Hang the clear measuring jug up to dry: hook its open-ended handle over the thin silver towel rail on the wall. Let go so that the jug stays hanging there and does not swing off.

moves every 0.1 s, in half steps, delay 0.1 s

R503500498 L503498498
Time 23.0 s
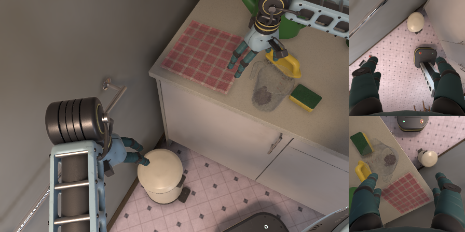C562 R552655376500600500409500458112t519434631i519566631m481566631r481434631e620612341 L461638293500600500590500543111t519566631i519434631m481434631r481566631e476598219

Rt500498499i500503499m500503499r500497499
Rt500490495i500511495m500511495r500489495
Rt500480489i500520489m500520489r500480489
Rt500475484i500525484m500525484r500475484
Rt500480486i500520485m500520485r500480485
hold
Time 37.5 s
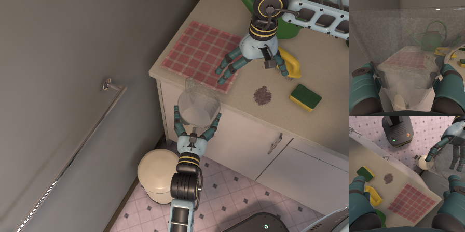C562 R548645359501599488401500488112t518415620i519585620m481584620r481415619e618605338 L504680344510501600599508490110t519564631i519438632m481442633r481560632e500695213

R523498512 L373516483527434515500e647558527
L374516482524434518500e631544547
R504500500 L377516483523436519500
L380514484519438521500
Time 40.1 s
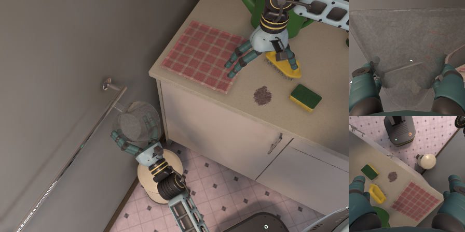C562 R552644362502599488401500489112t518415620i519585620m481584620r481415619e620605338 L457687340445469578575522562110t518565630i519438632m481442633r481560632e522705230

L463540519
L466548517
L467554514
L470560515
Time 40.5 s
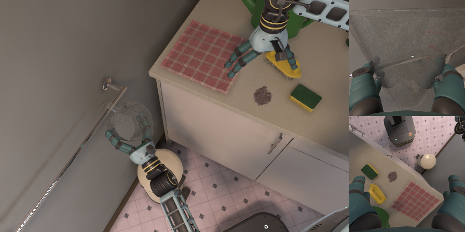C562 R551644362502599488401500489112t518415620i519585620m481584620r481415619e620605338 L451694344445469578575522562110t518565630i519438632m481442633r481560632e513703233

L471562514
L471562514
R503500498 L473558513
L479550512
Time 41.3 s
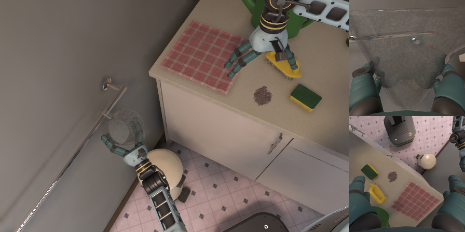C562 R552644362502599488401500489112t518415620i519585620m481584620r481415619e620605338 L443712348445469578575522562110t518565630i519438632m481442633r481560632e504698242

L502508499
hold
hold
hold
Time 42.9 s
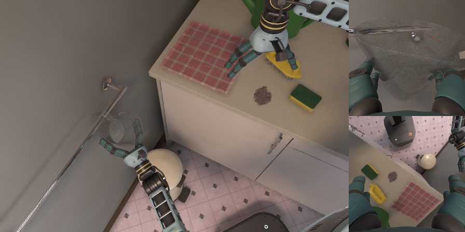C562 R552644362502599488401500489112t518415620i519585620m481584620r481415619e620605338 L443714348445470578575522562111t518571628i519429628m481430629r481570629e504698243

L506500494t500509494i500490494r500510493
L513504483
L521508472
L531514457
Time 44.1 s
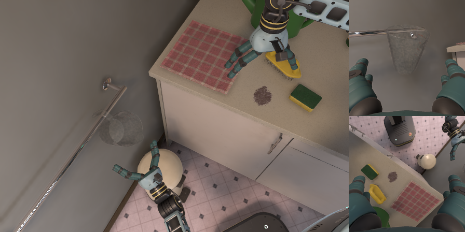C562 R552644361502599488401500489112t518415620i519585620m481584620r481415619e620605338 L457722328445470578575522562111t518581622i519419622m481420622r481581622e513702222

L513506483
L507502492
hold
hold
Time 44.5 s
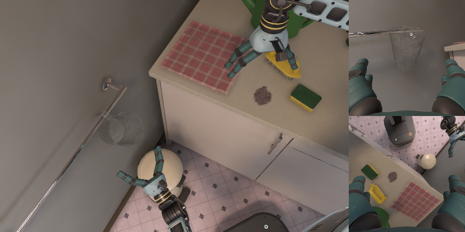C562 R552644362502599488401500489112t518415620i519585620m481584620r481415619e620605338 L459723325445470578575522562111t518581622i519419622m481420622r481581622e514702220

hold
hold
hold
hold
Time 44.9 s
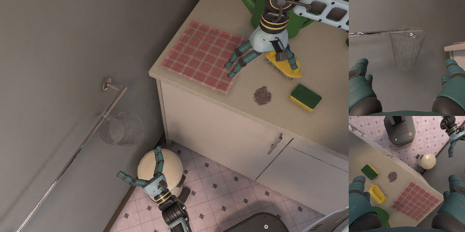C562 R552644361502599488401500489112t518415620i519585620m481584620r481415619e620605338 L459723325445470578575522562111t518581622i519419622m481420622r481581622e514702220

hold
hold
hold
hold
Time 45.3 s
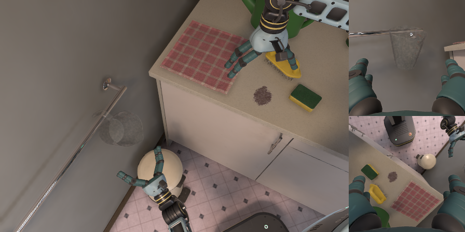C562 R552644362502599488401500489112t518415620i519585620m481584620r481415619e620605338 L459723325445470578575522562111t518581622i519419622m481420622r481581622e514702220

done
